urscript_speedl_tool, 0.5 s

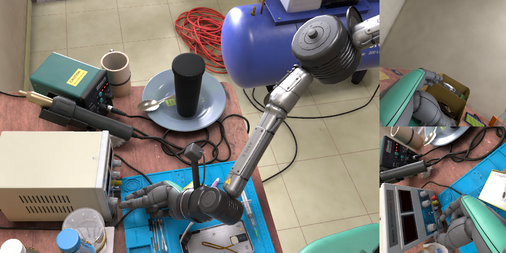R -101 793 394, -96 28 -10, 12 69 71, 13, tips 15 27 125, 15 66 125, 6 43 74, -10 40 66, -22 39 59. L 315 646 -22, -94 19 30, 35 41 84, 96, tips 15 12 123, 21 -106 124, 4 -106 125, -13 -107 122, -28 -104 102. Camera 855, 2 80 59, 100 -3 0

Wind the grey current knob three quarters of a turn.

speedl(in_tool([0.011, -0.004, 0.031, 0.00, 0.00, 0.00]), a=5) # right
rq_move(239) # right
set_thumb([0.000, 0.013, 0.000]) # right
set_index([0.000, -0.007, 0.002]) # right
set_middle([0.000, 0.000, 0.000]) # right
set_ring([0.000, 0.000, 0.000]) # right
set_little([0.000, 0.000, 0.000]) # right
speedl(in_tool([0.000, 0.000, 0.000, 0.00, 0.00, 0.00]), a=5) # left
rq_move(0) # left
set_thumb([0.000, 0.000, 0.000]) # left
set_index([0.000, 0.000, 0.000]) # left
set_middle([0.000, 0.000, 0.000]) # left
set_ring([0.000, 0.000, 0.000]) # left
set_little([0.000, 0.000, 0.000]) # left
